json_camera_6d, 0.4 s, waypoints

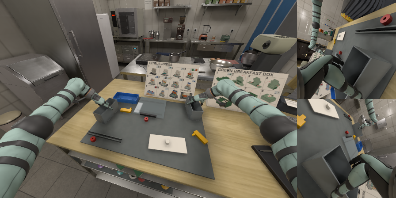R 317 35 683, 4 52 86, -99 -6 8, 55, tips 13 -7 104, 13 85 105, 6 37 62. L -286 53 666, 13 53 84, -93 -23 29, 55, tips 13 7 104, 12 -86 105, 5 -37 62. Base. Camera 548, 0 -78 -63
{"right": {"position": [0.317, 0.035, 0.683], "rotation": [-0.094, 0.855, -0.510, -0.995, -0.058, 0.084], "gripper": 0.055, "thumb": [0.013, -0.007, 0.104], "index": [0.013, 0.085, 0.105], "middle": [0.006, 0.037, 0.062]}, "left": {"position": [-0.286, 0.053, 0.666], "rotation": [-0.343, 0.818, -0.461, -0.931, -0.229, 0.285], "gripper": 0.055, "thumb": [0.013, 0.007, 0.104], "index": [0.012, -0.086, 0.105], "middle": [0.005, -0.037, 0.062]}, "base": [0.000, 0.000, 0.000]}

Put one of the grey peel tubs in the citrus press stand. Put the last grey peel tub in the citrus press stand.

{"right": {"position": [0.317, 0.035, 0.683], "rotation": [-0.094, 0.855, -0.510, -0.995, -0.059, 0.084], "gripper": 0.051, "thumb": [0.013, -0.004, 0.104], "index": [0.013, 0.083, 0.105], "middle": [0.006, 0.037, 0.062]}, "left": {"position": [-0.286, 0.053, 0.667], "rotation": [-0.343, 0.818, -0.462, -0.931, -0.230, 0.285], "gripper": 0.051, "thumb": [0.013, 0.003, 0.104], "index": [0.012, -0.081, 0.105], "middle": [0.005, -0.037, 0.062]}, "base": [0.000, 0.000, 0.000]}
